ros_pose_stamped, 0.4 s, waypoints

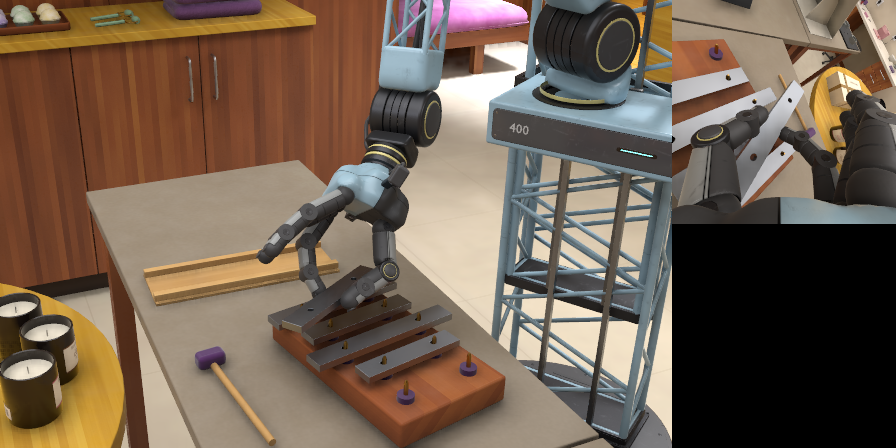R 730 -64 128, 81 10 -57, 45 -74 51, 101, tips 0 -34 176, 30 90 178, 0 90 178, -30 3 173. Camera 1542 512 682, -74 -52 -43, -57 82 0
pose: {position: {x: 0.7304, y: -0.0640, z: 0.1284}, orientation: {x: 0.818, y: 0.341, z: 0.446, w: 0.123}}
gripper: {position: 0.1006}
thumb: {thumb_x: 0.0000, thumb_y: -0.0336, thumb_z: 0.1759}
index: {index_x: 0.0303, index_y: 0.0903, index_z: 0.1782}
middle: {middle_x: 0.0000, middle_y: 0.0903, middle_z: 0.1782}
ring: {ring_x: -0.0303, ring_y: 0.0031, ring_z: 0.1735}

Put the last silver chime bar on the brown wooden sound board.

pose: {position: {x: 0.7411, y: 0.0592, z: 0.1231}, orientation: {x: 0.859, y: 0.218, z: 0.424, w: 0.188}}
gripper: {position: 0.0861}
thumb: {thumb_x: 0.0000, thumb_y: -0.0204, thumb_z: 0.1724}
index: {index_x: 0.0303, index_y: 0.0901, index_z: 0.1782}
middle: {middle_x: 0.0000, middle_y: 0.0901, middle_z: 0.1782}
ring: {ring_x: -0.0303, ring_y: -0.0121, ring_z: 0.1646}
